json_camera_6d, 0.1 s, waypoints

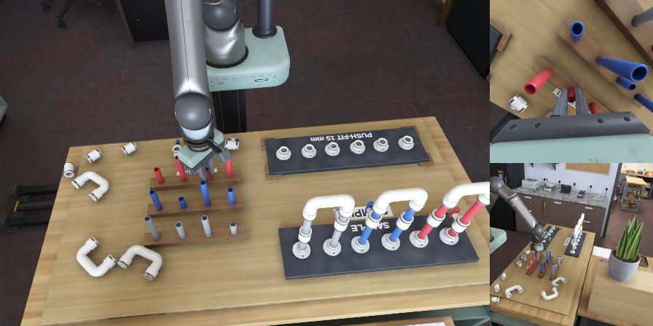R -99 24 923, 4 60 80, -65 62 -44, 13. Base. Camera 803, -4 -60 -80
{"arm": {"position": [-0.099, 0.024, 0.923], "rotation": [0.762, 0.502, -0.410, -0.647, 0.624, -0.438], "gripper": 0.013}, "base": [0.000, 0.000, 0.000]}

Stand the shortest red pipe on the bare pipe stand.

{"arm": {"position": [-0.099, 0.024, 0.923], "rotation": [0.762, 0.501, -0.410, -0.647, 0.624, -0.439], "gripper": 0.000}, "base": [0.000, 0.000, 0.000]}
